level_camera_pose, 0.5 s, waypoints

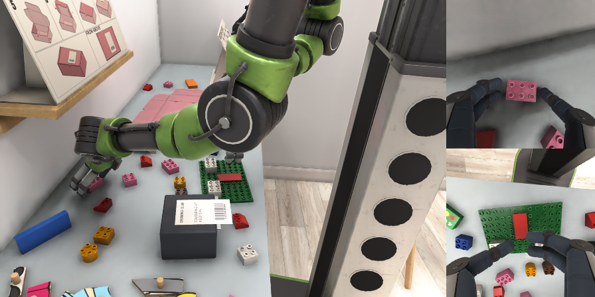R 36 455 734, 0 100 3, 11 3 -99, 17, tips 0 -18 130, 12 16 131, -12 16 130. L -320 509 687, -49 85 22, 42 1 91, 60, tips 0 39 146, 12 -38 146, -12 -38 147. Base. Camera 1281, 2 50 86, 100 -3 0
R509614434500600503511503401017t500500500i500500500m500500500 L420627422451585522542501591060t500500500i500500500m500500500 B500500500

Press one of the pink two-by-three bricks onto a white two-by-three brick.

Rt500499500m500501500 L420628422452585522542500591048t500492500i500507500m500505500
